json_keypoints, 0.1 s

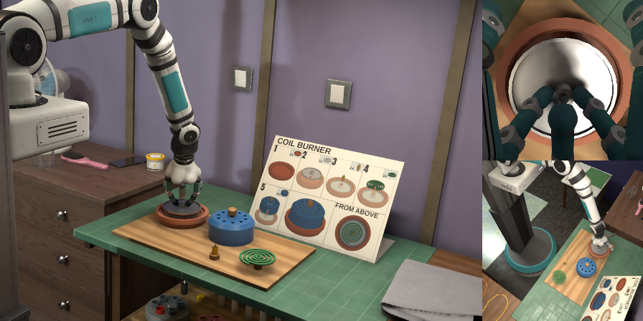R 703 4 76, 25 15 -96, -36 -90 -24, 70, tips 0 -90 147, 86 -28 147, 11 14 151, 13 -17 93, -15 -6 151. Camera -657 -825 693, 87 41 -29, 44 -89 7
{"arm": {"points": [673.7, -14.6, 190.4, 719.6, 44.7, 86.4, 687.4, -36.8, 64.8], "thumb": [0.0, -90.2, 146.5], "index": [85.5, -27.8, 146.7], "middle": [11.0, 13.9, 150.8], "ring": [12.7, -17.4, 93.1], "little": [-15.5, -6.3, 150.7]}}

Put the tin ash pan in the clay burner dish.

{"arm": {"points": [673.7, -14.9, 190.3, 716.9, 37.6, 84.6, 690.1, -30.3, 66.6], "thumb": [0.0, -89.8, 146.7], "index": [85.5, -27.9, 146.7], "middle": [6.0, 9.3, 148.2], "ring": [12.7, -17.4, 92.9], "little": [-9.7, -3.1, 148.1]}}
